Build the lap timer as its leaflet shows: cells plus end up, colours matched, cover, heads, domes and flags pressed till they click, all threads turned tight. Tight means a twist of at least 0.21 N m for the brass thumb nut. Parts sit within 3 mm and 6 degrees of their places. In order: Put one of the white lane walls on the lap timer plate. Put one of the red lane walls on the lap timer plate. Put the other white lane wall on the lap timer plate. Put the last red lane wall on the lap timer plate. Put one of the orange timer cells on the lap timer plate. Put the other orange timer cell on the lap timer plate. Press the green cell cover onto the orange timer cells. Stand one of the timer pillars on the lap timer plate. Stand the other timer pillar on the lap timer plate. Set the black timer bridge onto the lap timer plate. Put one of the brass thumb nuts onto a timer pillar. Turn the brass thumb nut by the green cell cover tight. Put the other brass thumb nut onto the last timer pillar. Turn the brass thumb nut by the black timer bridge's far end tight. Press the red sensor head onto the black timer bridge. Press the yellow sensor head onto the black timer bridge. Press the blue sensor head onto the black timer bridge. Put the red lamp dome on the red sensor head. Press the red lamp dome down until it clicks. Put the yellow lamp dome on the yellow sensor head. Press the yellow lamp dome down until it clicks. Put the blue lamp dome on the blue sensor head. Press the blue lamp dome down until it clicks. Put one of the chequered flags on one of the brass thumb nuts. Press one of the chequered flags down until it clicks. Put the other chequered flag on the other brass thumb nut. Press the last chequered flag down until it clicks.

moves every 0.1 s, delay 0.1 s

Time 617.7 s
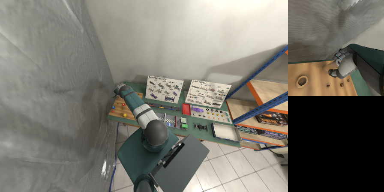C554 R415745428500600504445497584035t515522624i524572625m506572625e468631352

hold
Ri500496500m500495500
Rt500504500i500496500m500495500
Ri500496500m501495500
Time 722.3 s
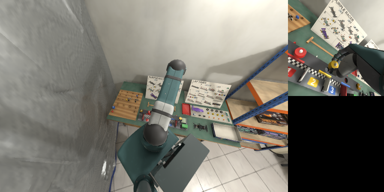C554 R541722360502600499536501593025t514526624i524565625m505567625e542584354

hold
hold
hold
hold
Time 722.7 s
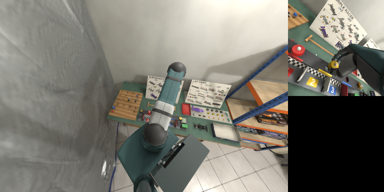C554 R542725359502600500537500593025t514526624i524565625m505567625e544588355

hold
hold
R501505500501503501500
R500509500502505503500
R500511500502506503500
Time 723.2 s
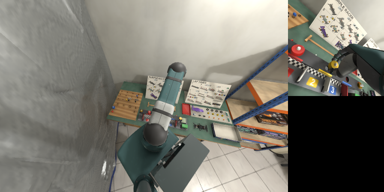C554 R543726359502600500538499592025t514526624i524565625m505567625e544589355

R500512500502505503500
R500511500502503502500
R500508500
R500504500
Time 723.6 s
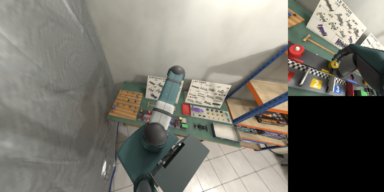C554 R542731360497600503545498590025t514526624i524565625m505567625e545595356

R500501500500500500500
hold
hold
R500503500t503533487i497482493m501486494
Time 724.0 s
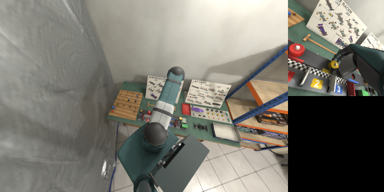C554 R542732360497600503545498589025t514526624i524565625m505567625e546596357

R500507500i497481493m501485494
R500509500t503534486m500485494
R500510500
R500510500t505534486i497483494
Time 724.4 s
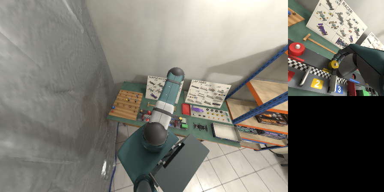C554 R543733360498600504545498589024t514526624i524564625m506566624e546598358

R500508500
R500504500
R500501500
R500501500
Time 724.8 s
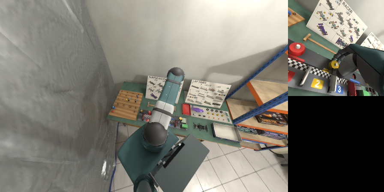C554 R542733360497600504545498589025t514526624i525564625m506566624e546598357

hold
hold
R500500500
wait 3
Rt502522494i498489497m500491497
Rt500504500i500498500m500498500
Rt500498500i500502500m500502500
Rt500497500i500504500m500504500
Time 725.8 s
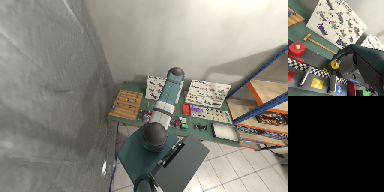C554 R542733360497600503545498589027t514524624i525565626m506567625e546597357

Rt500493500i500509500m500508500
Rt501491500i499512500m500511500
Rt501494500i499508500m500506500
Rt501498500
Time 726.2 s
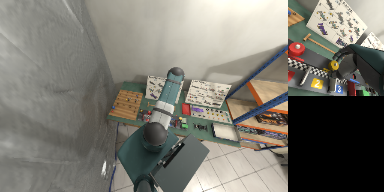C554 R542733360497600503545498589047t515516624i524577626m506578625e546598357

hold
Rt500501500
R500497500
R500491500
R499480500
R497465501500499500500
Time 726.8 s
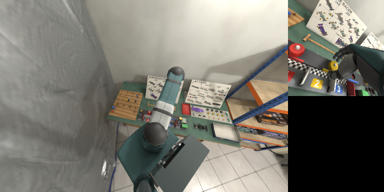C554 R542731359497600503545498589046t515516624i524577626m506578625e546596356

R488461503500495500500
R468476508500488500500
R452493513499483500500
R446502515499481500500
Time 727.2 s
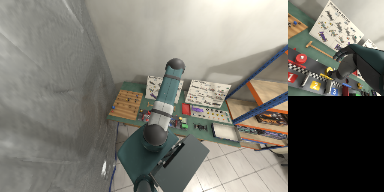C554 R535718361497600503537498593046t515516624i524577626m506578625e537581355

R444506515500480500500
R442507514500480500500
R440507514500480500500
R438508515500480500500
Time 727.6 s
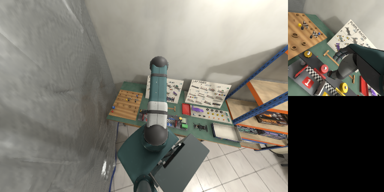C554 R512720367498600501508499600046t515516624i524577626m506578625e516582359

R436509515500480500500
R435508515500481500500
R435508515500483500500
R436508515500484500500
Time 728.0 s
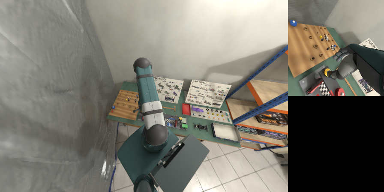C554 R486723374499600500478499598046t515516624i524577626m506578625e494583357

R436507514500485500500
R436507514501486500500
R436508514501487500500
R435508515500488500500
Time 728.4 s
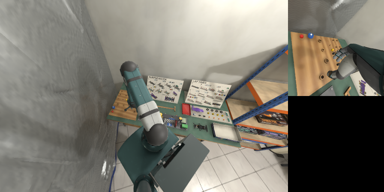C554 R460726381500600500457500590046t515516624i524577626m506578625e477586352

R436508514500489500500
R437508514501489500500
R438508514501490500500
R437510514500491500500
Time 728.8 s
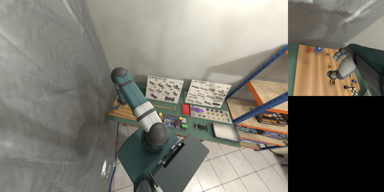C554 R433730387501600501441500581046t515516624i524577626m506578625e465592347

R443517513500492500500
R458529509501494500500
R474535506
R488529503501499501500
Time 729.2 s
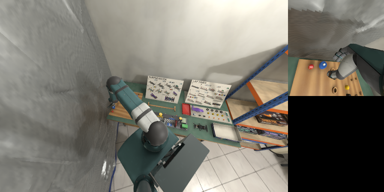C554 R409738393502600501432501573046t515516624i524577626m506578625e457606344

R496519500
hold
R500502500
hold
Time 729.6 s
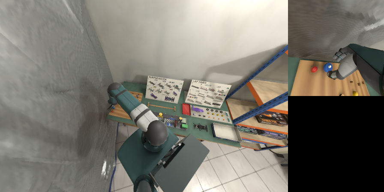C554 R406747393501600501431500573046t515516624i524577626m506578625e455616344

hold
hold
R500505500
R500510501
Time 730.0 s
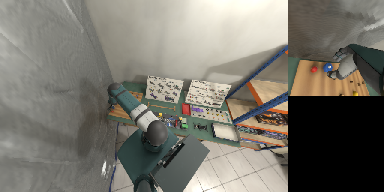C554 R406747394501600502431500573046t515516624i524577626m506578625e455616344

R500515501
R500518501
R501516500
R501510500
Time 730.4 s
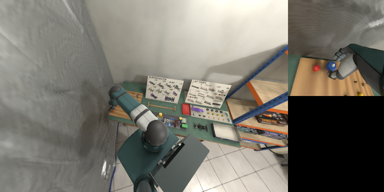C554 R406754394501600501431500573046t515516624i524577626m506578625e455623344

R500505500
hold
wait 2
Rt500505501i500495500m500496501
hold
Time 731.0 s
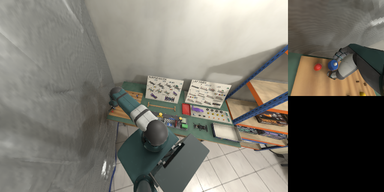C554 R406756394501600502431500573046t515516624i524577626m506578625e456626344

Rt500505500i500494500m500495500
Rt500506500i500494500m500494500
Rt500506500i500494500m500495500
Rt500505500i500494500m500495500
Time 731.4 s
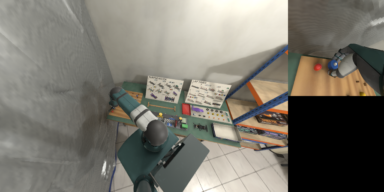C554 R406756394501600502431500573033t515522625i524570626m506572625e456625344

Rt500500499i499499500m500495500
Rm500494499
Rt501510498i499495499m500498499
Rt502522495i499489497m500494497
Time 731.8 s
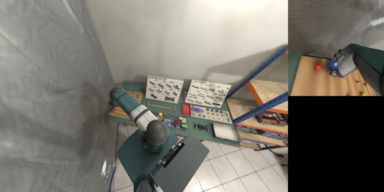C554 R406756394501600502431500573029t515523625i524568626m506566626e456625344

Rt502526493i499488497m500492496
Rt502523493m500491496
R500496500t502523493i498487496
R500488500m500490496
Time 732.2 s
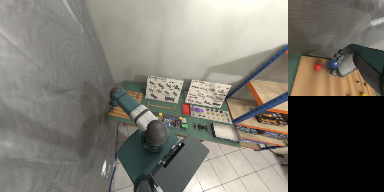C554 R406756394501600502431500573026t515526624i524567626m506567625e456625344

R500476500t503524493i498486496
R500463500
R504451499t503526492i498486496m499489496
R511443497499501499500t504529490i497484495m499487495
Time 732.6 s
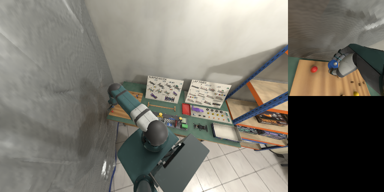C554 R406746394501600502431499573026t515526624i525567626m507567625e455615344

R526450494499503500500t504531489i497483495
R545468489499506500500
R558483486499507500500
R564492485499508499500
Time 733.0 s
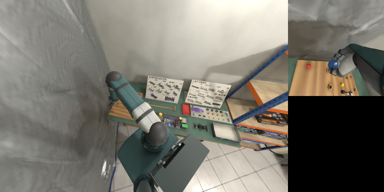C554 R420725390500600502436499577025t515526624i524567626m506567625e463589345

R566497485499509499500
R566499485500510499500
R566499485500511500500
R566498485499512500500
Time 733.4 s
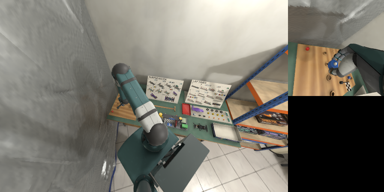C554 R445723384501600502446499584025t515526625i524567626m506567625e471584348

R566498485499513499500
R567498485500514499500
R567498485500515499500
R567498485500517499500
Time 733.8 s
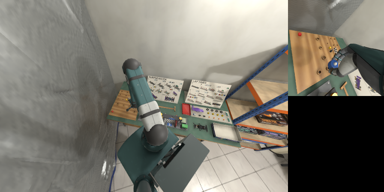C554 R472722377501600501463499593025t515526625i524567626m506567625e485581353

R568498485500518499500
R568498485500519499500
R567498485499520499500
R566498485499521499500
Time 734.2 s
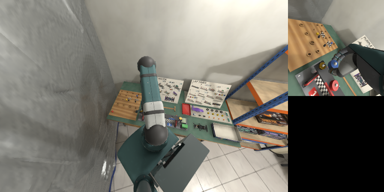C554 R500720370501600501489499599025t515526625i524567626m506567625e505581358

R566498485500521499500t505530489i497483494
R565498485500521499500
R564498485500521499500
R563498485500521499500
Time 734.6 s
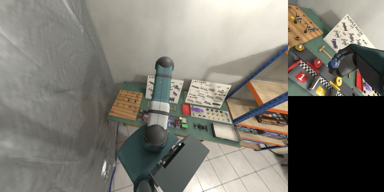C554 R527719364501600500520500598025t515526625i524567626m506566625e529581356

R564498484500521499500
R566498483500521499500
R563502484500519499500
R558508485500517499500
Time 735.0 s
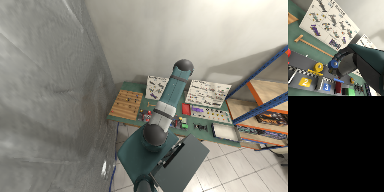C554 R553718358501600500549500587025t515526625i524567626m506566625e551579347

R543513488499512500500
R524517493499506500500
R509514496
R503507498
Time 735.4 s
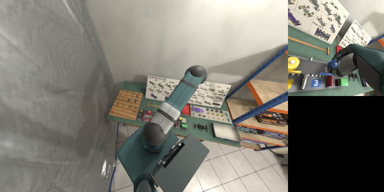C554 R571723354501600499564500577025t517526625i524566625m506566625e564584340

hold
hold
hold
hold
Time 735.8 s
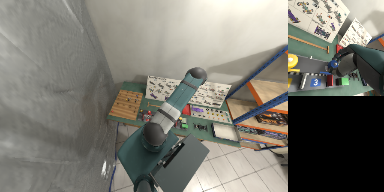C554 R572725353502600499564500577025t517526625i524566625m506566625e565585340

hold
Rt501530489
hold
hold
R500504500502503501500
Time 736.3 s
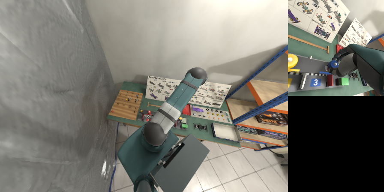C554 R572725353502600499564500577025t517526625i524566625m506567625e565585340

R501509499503505501500
R501512499503505501500
R500512499502504501500
R500510500501502501500
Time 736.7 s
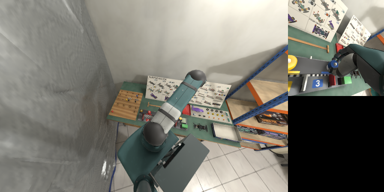C554 R572729353500600503569498572025t516526625i524566625m506567625e567590341

R501508500501501500500
hold
hold
hold
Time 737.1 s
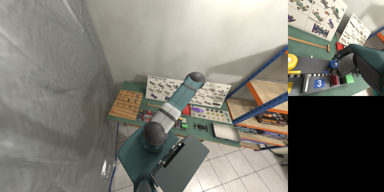C554 R572732353499600504570498571025t517526625i524566625m506566625e568594342

R500500501
R500500500t501533487i497482494m500486495
R500503500t501536485i497481493m500485494
R500507500
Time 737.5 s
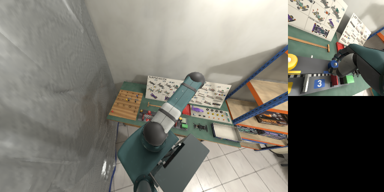C554 R572732353499600504570498571025t516526625i524566625m506567625e568594342

R501509500
R501511500
Rt503536485i497482494m499484493
R501508500
